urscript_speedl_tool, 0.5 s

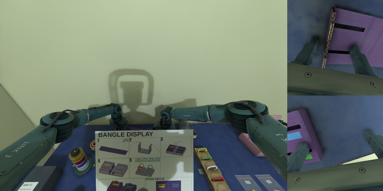R 125 563 408, -3 100 1, 98 3 -22, 109. L -164 584 475, 10 100 -2, 97 -10 -22, 62. Base. Camera 603, 0 51 86, 100 0 0

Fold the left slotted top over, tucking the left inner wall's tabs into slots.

speedl(in_tool([0.000, 0.000, 0.000, 0.00, 0.00, 0.00]), a=5) # right
rq_move(0) # right
speedl(in_tool([-0.001, 0.040, -0.010, 0.03, 0.00, -0.02]), a=5) # left
rq_move(110) # left
set_base([0.000, 0.000, 0.000])
